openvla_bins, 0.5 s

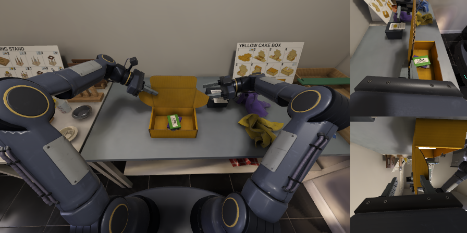R 153 -126 643, -97 14 22, 0 84 -54, 62. L -94 -116 615, 79 34 52, 0 84 -54, 2. Base. Head 0 50. Camera 592, 0 -64 -77

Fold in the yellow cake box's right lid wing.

94 141 119 128 128 128 145 128 128 128 128 128 128 0 128 128 128 128 128
